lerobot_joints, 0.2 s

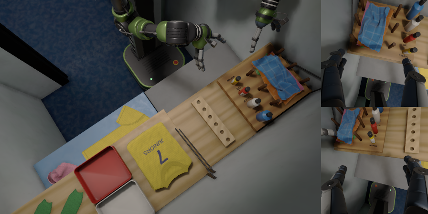R joints -15 4 131 48 -92 101, 499 -2 510, 51 29 -81, 26 -95 -18, 126, tips 0 -75 145, 12 74 146, -12 74 146. L joints 9 13 125 43 -106 102, 571 225 514, 47 6 -88, 12 -99 0, 126, tips 0 75 146, 12 -74 146, -12 -74 147. Torso joints 815. Base. Camera 700 -405 1376, -16 10 -98, 57 82 0
{"right_j1.pos": -15.1, "right_j2.pos": 3.6, "right_j3.pos": 131.0, "right_j4.pos": 48.3, "right_j5.pos": -92.4, "right_j6.pos": 101.4, "right_grip.pos": 100, "right_thumb_x.pos": 0.0, "right_thumb_y.pos": -74.6, "right_thumb_z.pos": 145.1, "right_index_x.pos": 11.5, "right_index_y.pos": 73.7, "right_index_z.pos": 146.3, "right_middle_x.pos": -11.5, "right_middle_y.pos": 74.4, "right_middle_z.pos": 146.3, "left_j1.pos": 9.1, "left_j2.pos": 13.2, "left_j3.pos": 125.2, "left_j4.pos": 42.9, "left_j5.pos": -106.1, "left_j6.pos": 101.6, "left_grip.pos": 100, "left_thumb_x.pos": 0.0, "left_thumb_y.pos": 75.3, "left_thumb_z.pos": 145.6, "left_index_x.pos": 11.5, "left_index_y.pos": -73.7, "left_index_z.pos": 146.4, "left_middle_x.pos": -11.5, "left_middle_y.pos": -73.5, "left_middle_z.pos": 146.6, "t1.pos": 814.9, "forward.pos": 0.0, "left.pos": 0.0, "turn_left.pos": 0.0}

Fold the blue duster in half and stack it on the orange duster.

{"right_j1.pos": -12.3, "right_j2.pos": 1.9, "right_j3.pos": 133.0, "right_j4.pos": 49.3, "right_j5.pos": -95.9, "right_j6.pos": 99.0, "right_grip.pos": 100, "right_thumb_x.pos": 0.0, "right_thumb_y.pos": -74.7, "right_thumb_z.pos": 145.1, "right_index_x.pos": 11.5, "right_index_y.pos": 73.6, "right_index_z.pos": 146.3, "right_middle_x.pos": -11.5, "right_middle_y.pos": 73.7, "right_middle_z.pos": 146.0, "left_j1.pos": 10.0, "left_j2.pos": 8.1, "left_j3.pos": 130.7, "left_j4.pos": 43.0, "left_j5.pos": -105.2, "left_j6.pos": 102.1, "left_grip.pos": 100, "left_thumb_x.pos": 0.0, "left_thumb_y.pos": 75.5, "left_thumb_z.pos": 145.2, "left_index_x.pos": 11.5, "left_index_y.pos": -74.0, "left_index_z.pos": 147.0, "left_middle_x.pos": -11.5, "left_middle_y.pos": -73.9, "left_middle_z.pos": 146.5, "t1.pos": 814.9, "forward.pos": 0.0, "left.pos": 0.0, "turn_left.pos": 0.0}
